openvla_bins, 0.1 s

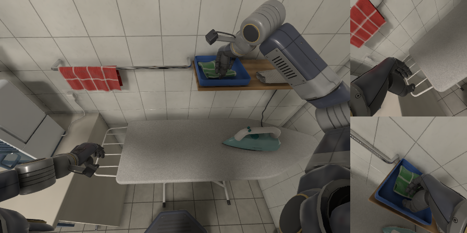R 176 -170 548, 0 62 78, -4 -78 62, 21, tips 15 29 125, 21 65 125, 4 65 125, -13 64 121, -27 67 109. L -311 180 568, 0 62 79, -7 79 -61, 26, tips 15 -26 124, 21 -67 125, 4 -68 125, -12 -68 121, -28 -70 109. Base. Camera 1582, 0 -64 -77

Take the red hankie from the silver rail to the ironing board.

127 127 125 125 128 128 56 128 128 128 128 128 128 128 128 128 128 128 128 128 128 128 128 128 128 128 128 128 69 128 128 128 128 128 128 128 128 128 128 128 128 128 128 128 128 128 128
